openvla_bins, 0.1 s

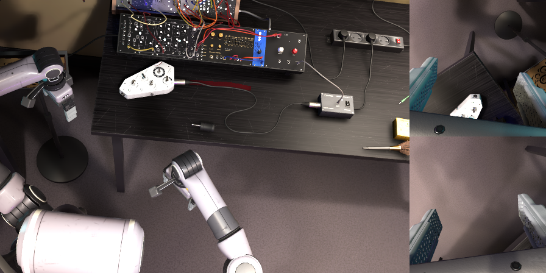R -69 156 1455, -12 41 90, -67 -71 23, 94. L -403 -92 1435, -12 41 90, -67 -71 23, 94. Camera 2347, 12 -41 -90

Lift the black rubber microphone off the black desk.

128 128 128 128 128 128 255 128 125 129 129 131 127 255
